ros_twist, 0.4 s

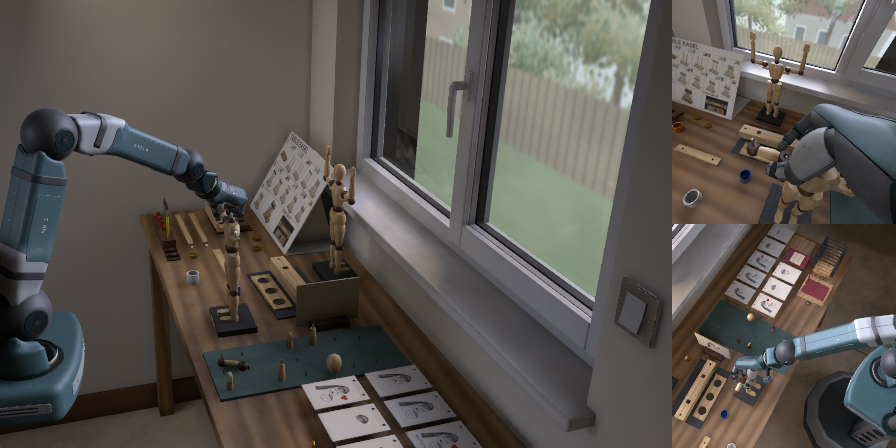R 483 406 272, -9 51 -86, 100 8 -5, 13, tips 15 27 125, 16 66 126, 7 44 69. Base. Camera 342 -1376 1004, 21 90 -39, 98 -21 4

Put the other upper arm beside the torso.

twist: {linear: {x: 0.000, y: -0.004, z: 0.007}, angular: {x: 0.00, y: 0.00, z: -0.01}}
gripper: {position: 0.014}
thumb: {thumb_x: 0.001, thumb_y: 0.003, thumb_z: -0.002}
index: {index_x: -0.002, index_y: -0.002, index_z: 0.000}
middle: {middle_x: -0.002, middle_y: 0.000, middle_z: 0.009}
cmd_vel: {linear: {x: 0.000, y: 0.000}, angular: {z: 0.000}}
